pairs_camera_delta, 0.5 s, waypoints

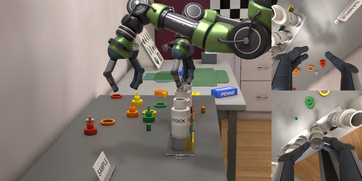R 166 -33 1452, 4 97 25, 61 -22 76, 33, tips 0 -26 146, 12 24 147, -12 24 147. L -33 -15 1258, 6 96 26, -90 16 -40, 44, tips 0 31 145, 12 -30 146, -12 -30 146. Base. Camera 483, -3 -97 -23

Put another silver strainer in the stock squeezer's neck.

R: position x=-5 y=-15 z=+5 rotation rx=+0.0 ry=+1.5 rz=+0.3 grip=+13 thumb thumb_x=+0 thumb_y=-6 thumb_z=+0 index index_x=+0 index_y=+7 index_z=+0 middle middle_x=+0 middle_y=+7 middle_z=+0 | L: position x=+0 y=+0 z=+0 grip=-1 thumb thumb_x=+0 thumb_y=+0 thumb_z=+1 index index_x=+0 index_y=+0 index_z=+0 middle middle_x=+0 middle_y=+0 middle_z=+0 | base forward=+0 left=+0 turn_left=+0.0
